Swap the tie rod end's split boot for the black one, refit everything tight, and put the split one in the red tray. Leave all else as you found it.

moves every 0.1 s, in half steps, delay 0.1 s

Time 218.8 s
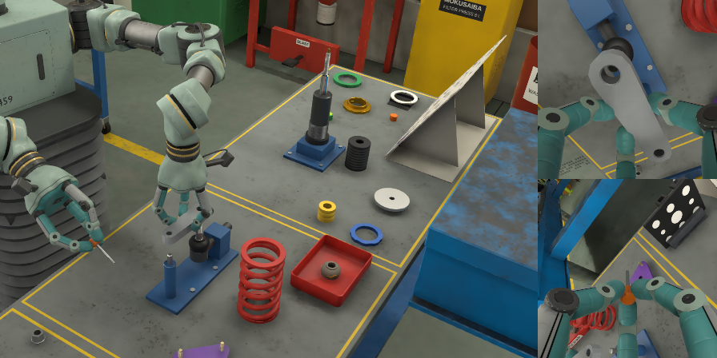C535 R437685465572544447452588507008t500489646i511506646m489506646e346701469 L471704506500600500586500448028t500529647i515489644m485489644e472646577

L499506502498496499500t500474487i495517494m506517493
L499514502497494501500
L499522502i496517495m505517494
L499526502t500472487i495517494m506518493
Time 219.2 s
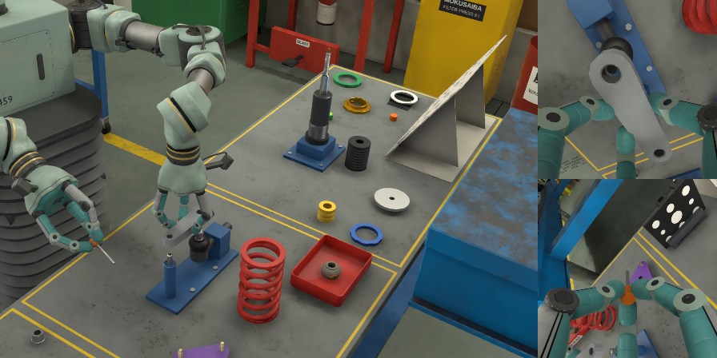C535 R437685465572544447452588507008t500489646i511506646m489506646e346701469 L471707505499600499587500451029t500529647i515489644m484489644e472649577

L499528504500500500500t500471486i493518493m508519492
L499526504
L499522504
L499518504i495518493m507518493
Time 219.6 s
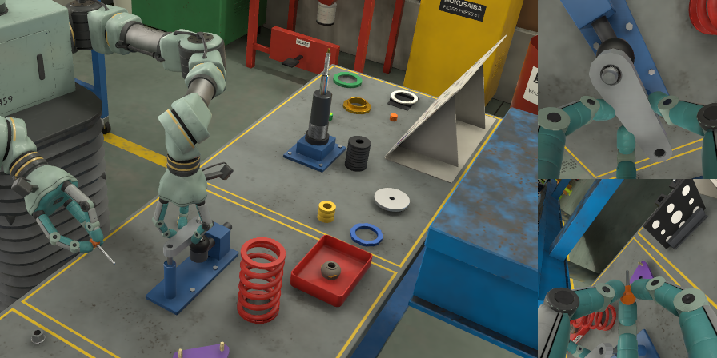C535 R438685465572544447452588507008t500489646i511506646m489506646e346701469 L471712505499600499587500451028t500529647i515489644m484490644e473652577

L499520504
L501522503t500472486m505518493
L501524503t500472487i496517494
L501518503
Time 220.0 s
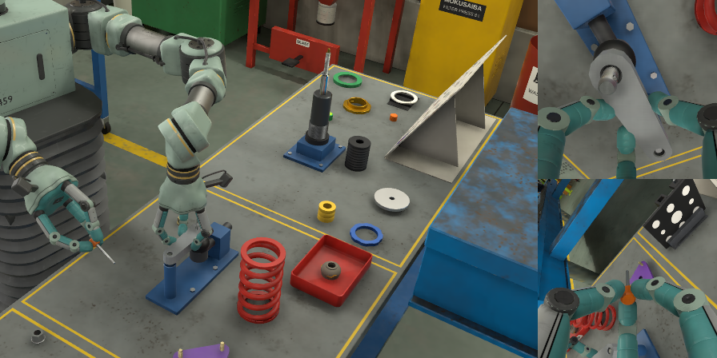C535 R437685465573544447452588507008t500489646i511506646m489506646e346701469 L471716505499600500587501451028t500529647i515489644m484490644e473655577

hold
hold
L501504503t500478491i494510496m507510495
Lt500492498i499504499m502505499
Ri481493489m519490488 Lt500501500i501500500m499500500
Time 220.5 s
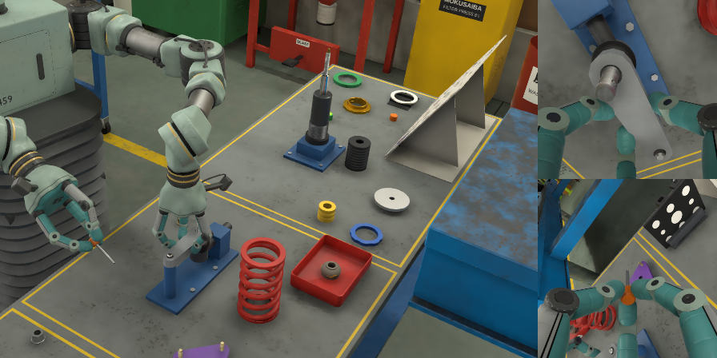C535 R437685465573544447452588507008t500489646i511506646m489506646e346701469 L471718505499600499587500451028t500529647i515489644m485489644e473656576

Lt500503500i503500500m498500500
Lt500503500i504499500m496499500
L499498502t500504499i505499500m495499500
L499476502t500506500i513495502m487495502
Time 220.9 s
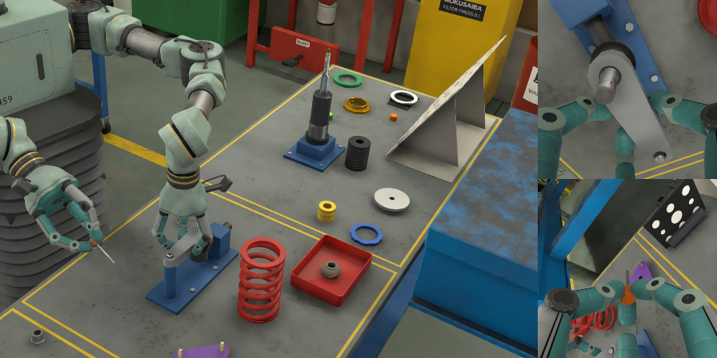C535 R438685465572544447452588507008t500489646i510506646m489506646e347701469 L471719505499600499587500451036t500533647i518486644m482487644e473656576

L499452504t500503500i516495502m485495502e496480499
L499432504t500501500i512496502m488495502
L497428507t500499500i505499501m496498501
L498428523i500500501
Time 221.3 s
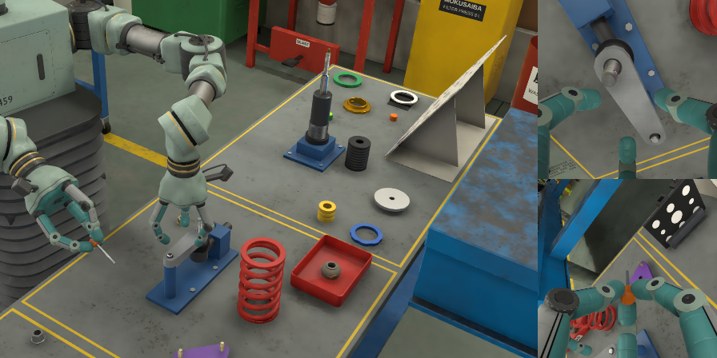C535 R438685465573544447452588507008t500489646i510506646m489506646e347701469 L471711505500600499587500451057t500537647i532482646m469482646e473653577

L495436545
L493464579500502500500i499500500
L490494605502504501500
L488516622502504501500
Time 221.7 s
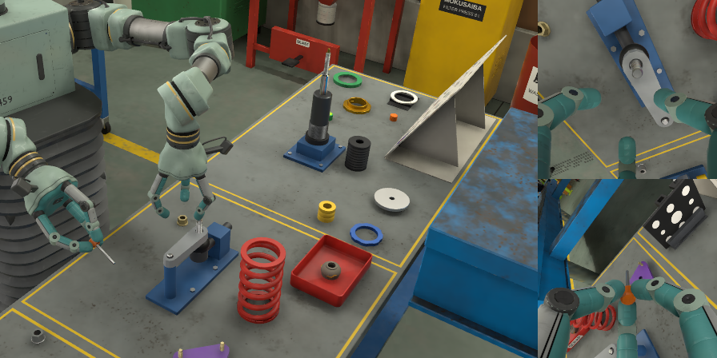C535 R437685465573544447452588507008t500489646i510506646m489506646e346701469 L469702517500600499586500450055t500536647i531482647m469482646e479646588

L487524624502504501500
L488532622500504500500
L488542615502504501500
L488560605502504501500
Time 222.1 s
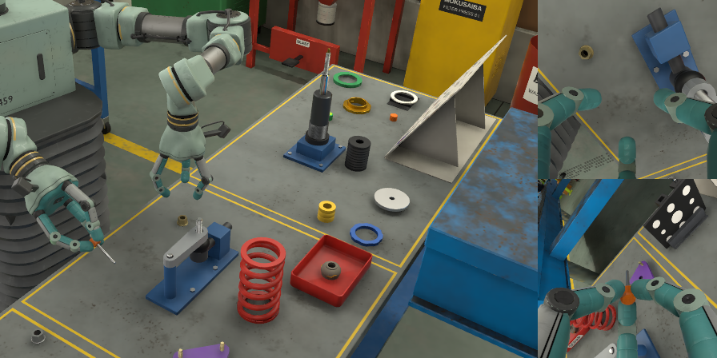C535 R438685465573544447452588507008t500489646i510506646m489506646e346701469 L468706536500600499585499448055t500536647i531482647m469482646e486648602

L489578590
L493596568
L495604547
Rm520492488 L496600526
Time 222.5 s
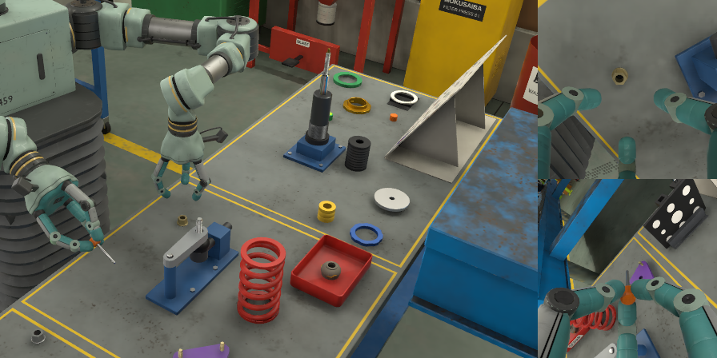C535 R438685465572544447452588507008t500489646i510506646m489506646e346701469 L466724552500600500585500447055t500536647i531482647m469482646e490661618

L496586511
L499552504
hold
hold
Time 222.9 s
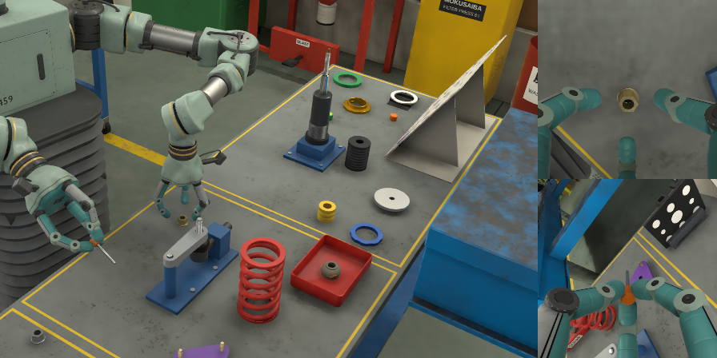C535 R438685465572544447452588507008t500489646i510507646m489506646e347701469 L466735554500600500584500446055t500536647i531482647m469482646e490668619

L497498501
hold
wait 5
L498512499500498500500t500495500i496503500m504502500
L500526500500496500500
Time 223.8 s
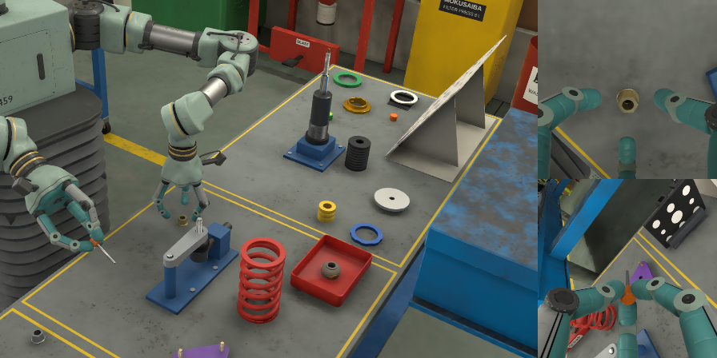C535 R438685465572544447452588507008t500489646i510507646m489506646e347701469 L466736554500600500585500447055t500536647i531482647m469482646e490668619

L500534500t500495500i496503500m504502500
L499528502t500495500i496502500m503502500
Lt500495500i496502500m503502500
Lt500495500i496502500m503502500
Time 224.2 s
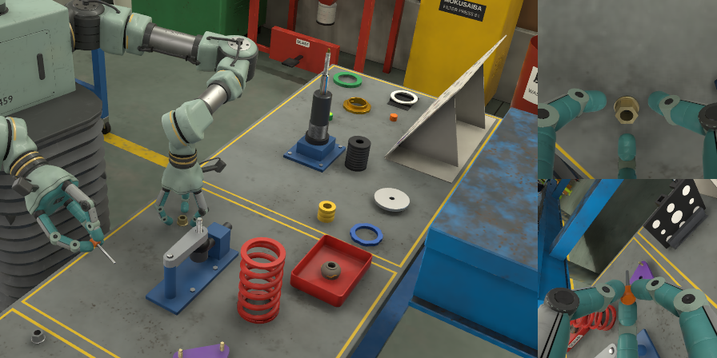C535 R438685465572544447452588507008t500489646i510507646m489506646e347701469 L466741553500600500585500448043t500529647i526486647m474484646e490672618

Lt500495500i496502500m503502500
Lt500495500i496502500m503502500
Lt500495500i496502500m503502500
Lt500495500i496502500m503502500
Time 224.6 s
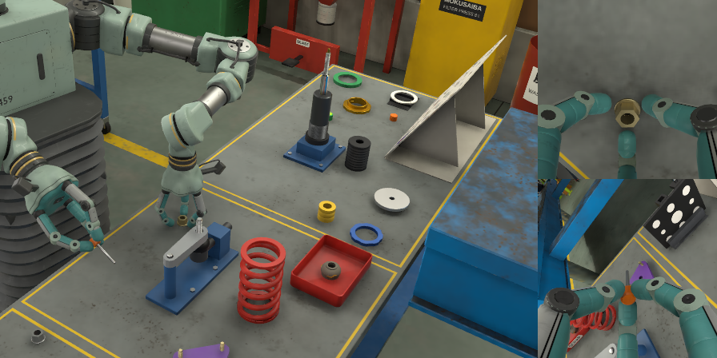C535 R438685465572544447452588507008t500489646i510507646m489506646e347701469 L466742553500600500585500448034t500523647i522488647m477486646e490672618

Lt500495500i496502500m503502500
Lt500495500i496503500m503502500
Lt500495500i496503500m504502500
Lt500495500i495503500m504502500
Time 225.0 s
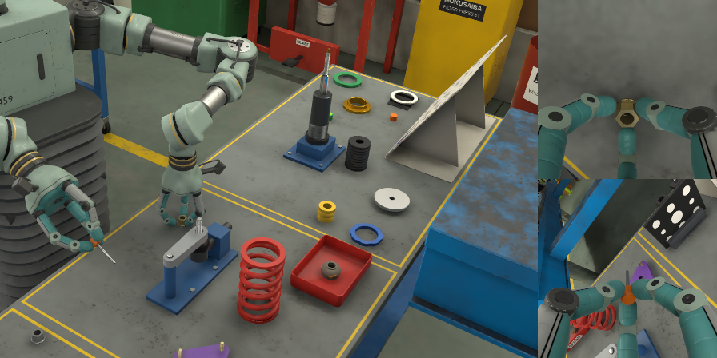C535 R438685465572544447452588507008t500489646i510507646m489506646e347701469 L466742553500600500585500448023t500517647i517490647m480489646e490672619

Lt500495500i495502500m504502500
L499496502t500500499i499500500m504502501
L499480502500498500500t500497499i496502498m502502499
L499458502500494500500t500493496i491506494m508505495
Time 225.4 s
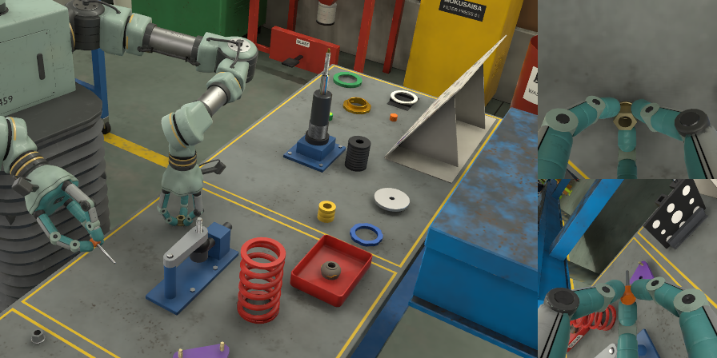C535 R438685465572544447452588507008t500489646i510507646m489506646e347701469 L466742553500600500585500448017t500513647i514492648m483490647e490672619

L498432499500484500500t500490496i488507493m510506494
L497412501500474500500i489507494
L497392501500466500500
L499380502500460500500t500492496
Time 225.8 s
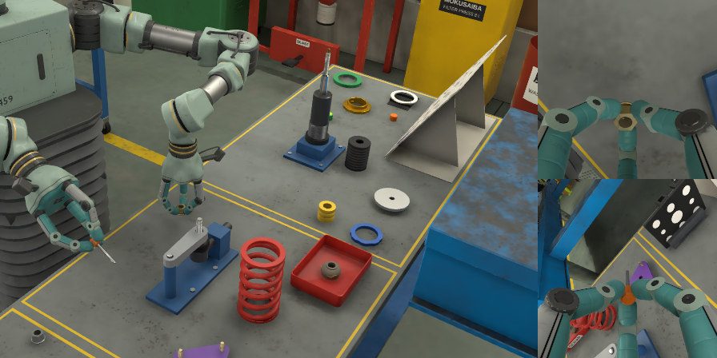C535 R438685465572544447452588507008t500489646i510507646m489506646e347701469 L466729553500600500591500458014t500512646i513492646m484491646e490664619

L501376496500456500500
L503384486500456500500i489507494m510505495
L509408459500458500500i490507495
L519436428502460501500
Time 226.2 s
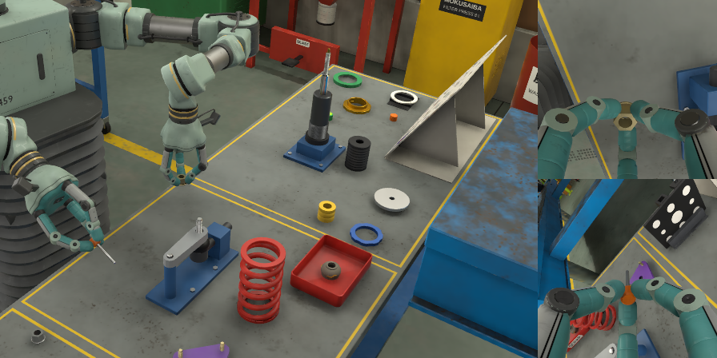C535 R438685465572544447452588507008t500489646i510507646m489506646e347701469 L466710552500600499598500481014t500512646i513492646m484491646e490655619

L528468399502462501500
L534490384501464498500
L535504381501468498500i488507494m510506495
L534506382499470497500t500491495i487508493m511507494
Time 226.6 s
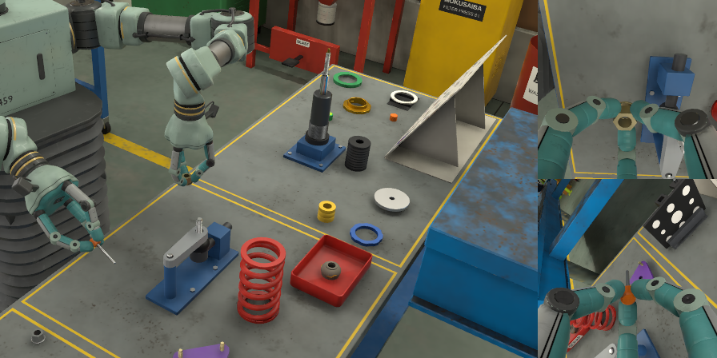C535 R438685465572544447452588507008t500489646i510507646m489506646e347701469 L471702536499600501600501505014t500512646i513492647m485491646e487650604

L532504394498472499500t500489495i486509492m513508493
L525504413498478499500t500489494i485509491m514508492
L516502446498486499500
hold
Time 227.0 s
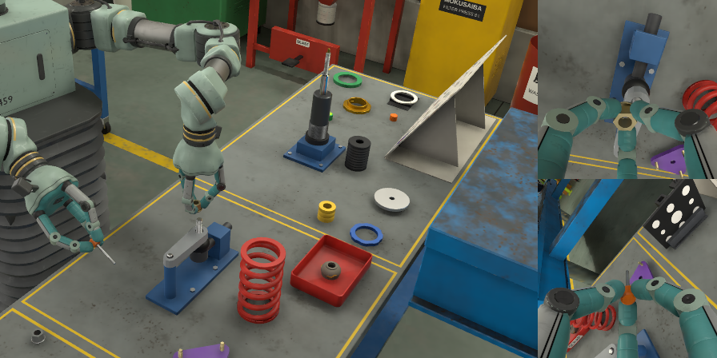C535 R438685465572544447452588507008t500489646i510507646m489506646e347701469 L477703516499600501597501523014t500512646i513492646m485491646e479650587

Lt500491496i488508493m511506494
Lt500493497i490507495m509505496
hold
Lt500492496
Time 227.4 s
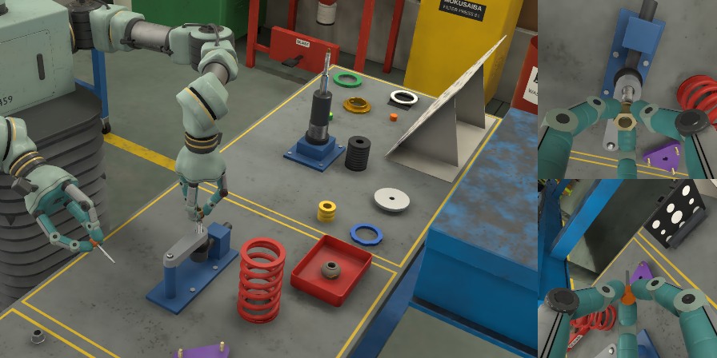C535 R438685465573544447452588507008t500489646i510507646m489506646e347701469 L478704513499600500597500526014t500512646i513493646m485491646e477650584

Lm509505495
L500500504
L504502506
L504506506
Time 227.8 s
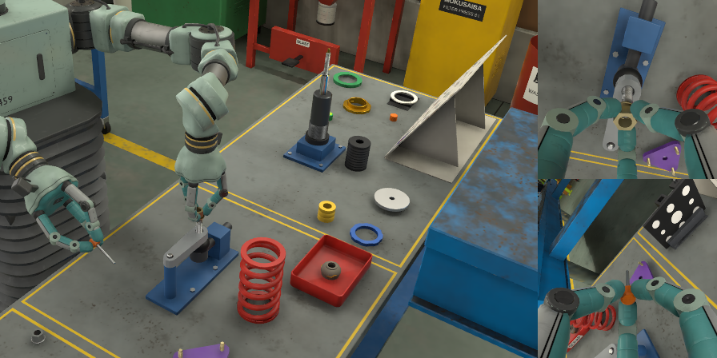C535 R437685465572544447452588507008t500489646i510507646m489506646e346701469 L478704513500600500597500525014t500512646i513493647m485491646e477650584

L502508505
L500510504
L499514504
L499512504
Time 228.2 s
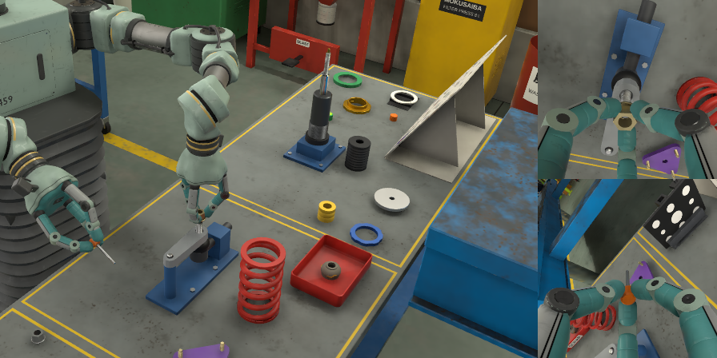C535 R438685465572544447452588507008t500489646i510507646m489506646e346701469 L479706514500600500597500525014t500512646i513493647m485491646e478651584

L499508504
Li488507493m509506495
Li489506494m509506496
hold
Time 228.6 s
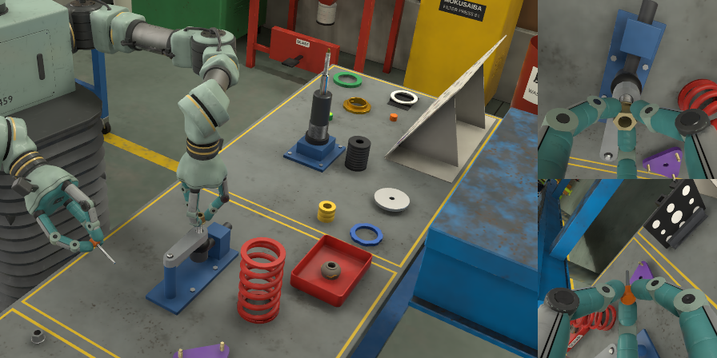C535 R438685465572544447452588507008t500489646i510507646m489506646e346701469 L479708514500600500597500525014t500512646i513493647m485491646e478653585

Lm509505496
hold
L499498502
L499508502
L497518501
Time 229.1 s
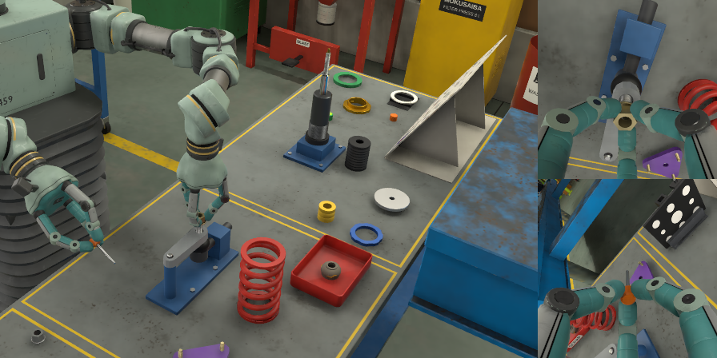C535 R438685465572544447452588507008t500489646i510507646m489506646e346701469 L479708514500600500597500525014t500512646i513492647m485491646e478653585

L497526501i489507494m510506495
L499524502
Ri482492489m519491488 L499516502t500491495i488507493
L499506502500506500500t500490495i487508492m511507494
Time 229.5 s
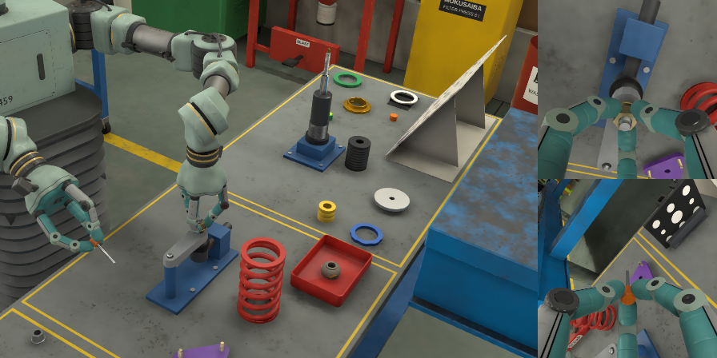C535 R438685465572544447452588507008t500489646i511506646m489506646e346701469 L479712514500600500597500526014t500512646i513493646m485491646e478656585

L499500502500544500500i486508492m512507494
L500500500500584500500t500489495i485509492m513508493
L500500500498614499500e497492492
L498500499498622499500
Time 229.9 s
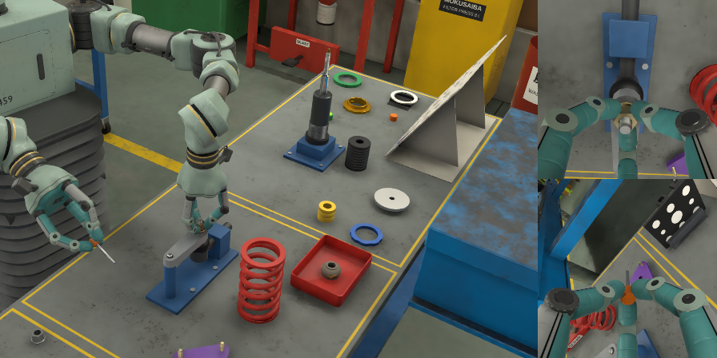C535 R438685465572544447452588507008t500489646i511506646m489506646e347701469 L479712514500600501600500494014t500512646i513493646m485491646e478655584

L498500499498626499500m514507493
L497500501500626500500
L497500501500626500500
L497500501500624500500
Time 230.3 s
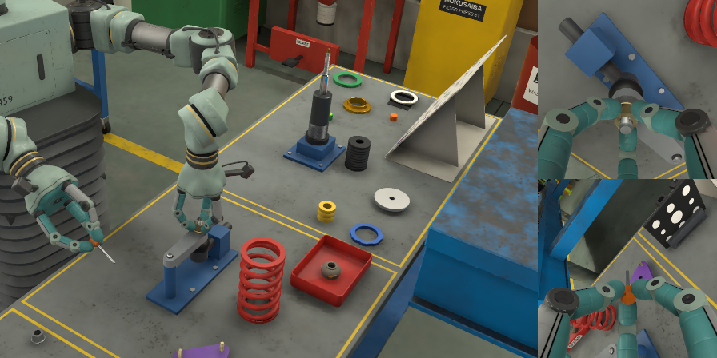C535 R438685465572544447452588507008t500489646i511506646m489506646e347701469 L479712513500600500566500425013t500512646i513493646m484492646e478652584

L497500503500624500500
L497502503500624500500
L497502503500626500500
L499500504500626500500
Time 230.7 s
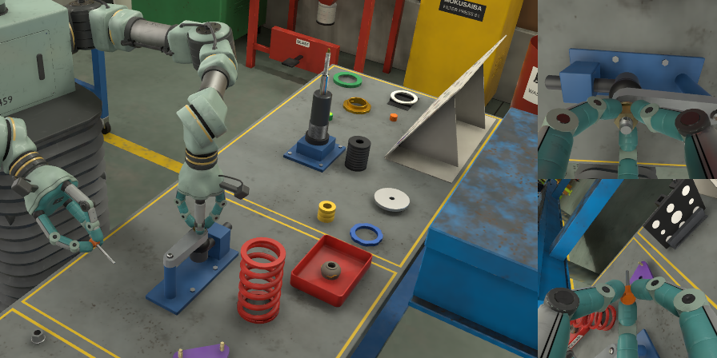C535 R437685465572544447452588507008t500489646i511506646m489506646e347701469 L479712513500600500495500400013t500512646i513493646m484492646e477649584

L498500506500626500500
L498500506500624500500
L500500506500624500500e498498495
L500500506500624500500
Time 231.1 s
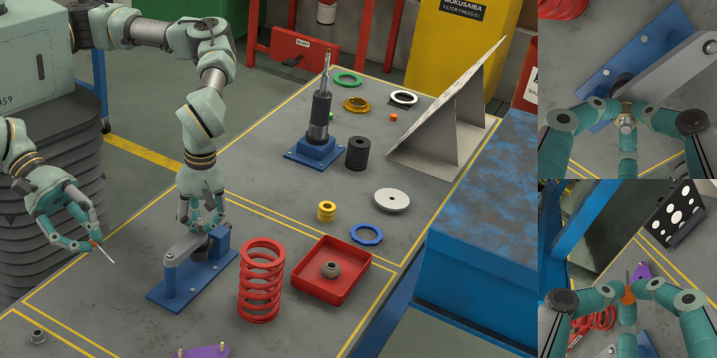C535 R437685465573544447452588507008t500489646i511506646m489506646e346701469 L478712513500600500420500441013t500512647i513493646m484492646e477646584

L500502506500624500500t500488494i487510492m515505493
L502502507500624500500
L502502507502626501500
L502500505500626500500
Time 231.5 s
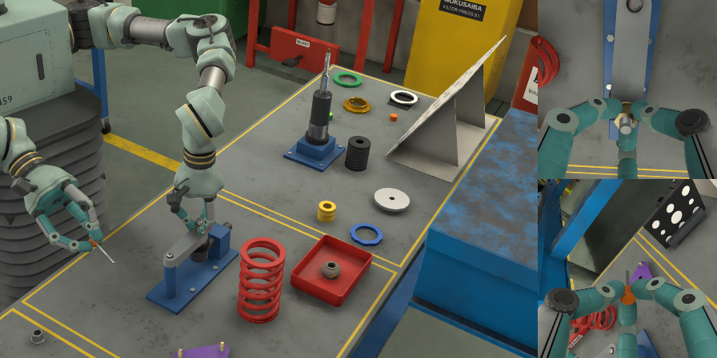C535 R437685465573544447452588507008t500489646i511506646m489506646e346701469 L478713513500600499400500504013t500512647i513493646m485492646e477645584

L504502506500624500500
L504502506500616500500
L505502504501582498500
hold
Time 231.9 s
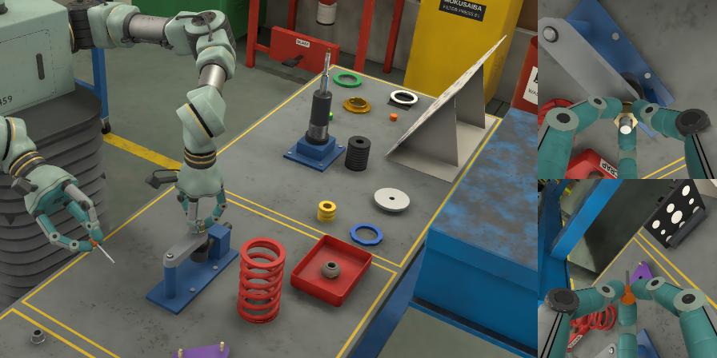C535 R437685465573544447452588507008t500489646i511506646m489506646e347701469 L478713514500600500434500575013t500512647i514494646m485491646e476643584

Li486508492m513506493
L503500503500502500500
hold
hold
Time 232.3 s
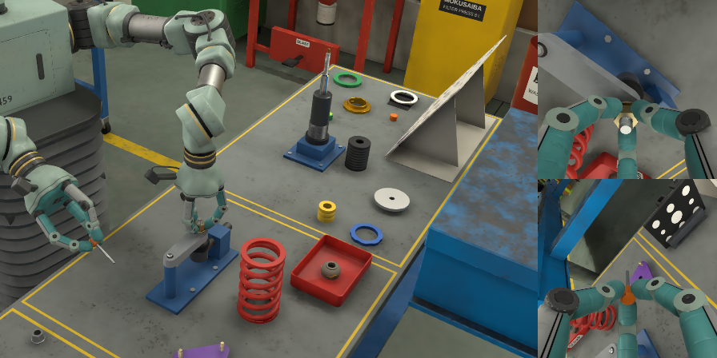C535 R437685465573544447452588507008t500489646i511506646m489506646e347701469 L478713514500600500438500578013t500512647i514494646m485491646e476643584

Lt500491495i489506494m510505495
L504502501500490500500t500497498i496502498m503502498
L504500501500452500500t500501500i501500500m499500500
L503500503501410498500t500502500i502499500m498499500
L501500503501382498500t500502500i502497500m497498500
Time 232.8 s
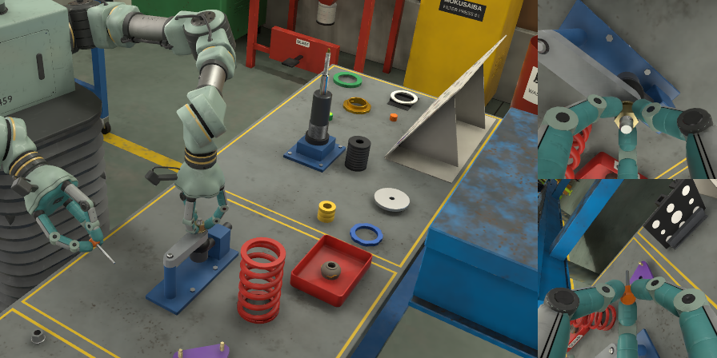C535 R437685465573544447452588507008t500489646i511506646m489506646e347701469 L478713514499600500432500573016t500514647i515494646m485491646e476643584

L501500503501374498500t500503500i503497500m496498500e501518496
L499498502500372500500t500508500i505494500m495497501
L499498502500372500500t500508499m497498501
L499496502498372499500i502497500m499499501
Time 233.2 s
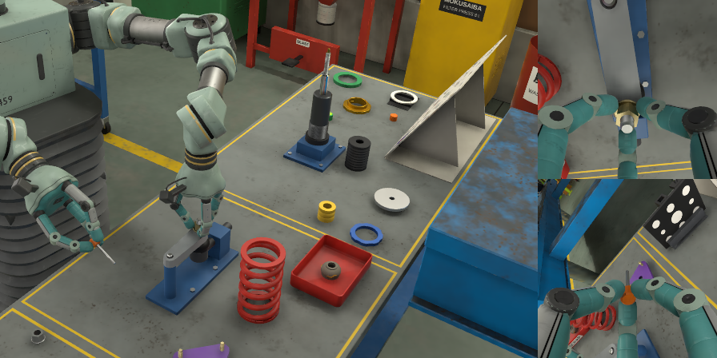C535 R438685465572544447452588507008t500489646i511506646m489506646e347701469 L478713514500600500400500506025t500520647i519491646m481489646e477645584

L499496504498372499500t500501499
L499496504500372500500t500499500
L499498504500372500500
L499498502500372500500
